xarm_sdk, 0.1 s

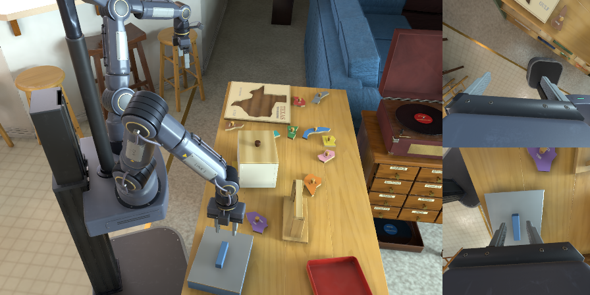R 301 -398 135, 0 0 -100, 86 -51 0, 43. L 380 461 295, 0 0 -100, 0 -100 0, 110. Base. Camera 48 -1127 1145, 23 72 -65, 95 -31 0
right.set_servo_cartesian([301.3, -398.1, 135.3, 179.9, 0.0, 59.0])
right.set_gripper_position(328)
left.set_servo_cartesian([380.2, 460.5, 294.7, 180.0, 0.1, 0.0])
left.set_gripper_position(850)
base.move(0.0, 0.0, 0.0)

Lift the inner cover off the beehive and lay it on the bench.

right.set_servo_cartesian([333.6, -356.6, 151.7, 179.9, 0.1, 60.5])
left.set_servo_cartesian([380.6, 460.5, 294.7, 179.9, 0.1, 0.0])
base.move(0.2, 0.1, 0.0)
